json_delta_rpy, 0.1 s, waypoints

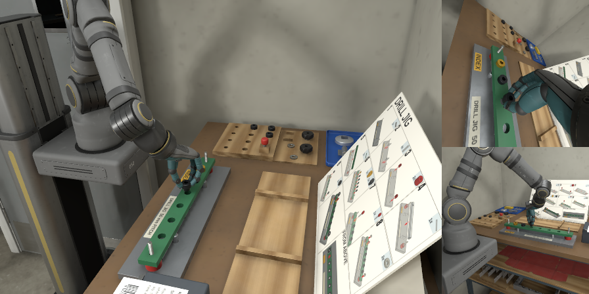R 396 -171 82, 0 -1 -100, 67 75 0, 17, tips 13 23 105, 20 53 105, 5 51 105. Base. Camera 666 -793 534, -25 84 -48, 96 26 -4

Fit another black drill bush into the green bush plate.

{"arm": {"position": {"x": 1.9, "y": 0.5, "z": -2.0}, "grip": 0.03, "thumb": {"thumb_x": -1.0, "thumb_y": 11.0, "thumb_z": -3.0}, "index": {"index_x": -0.7, "index_y": -4.2, "index_z": -1.2}, "middle": {"middle_x": -0.6, "middle_y": -7.8, "middle_z": -3.1}}, "base": {"forward": 0.6, "left": 0.1, "turn_left": 0.0}}
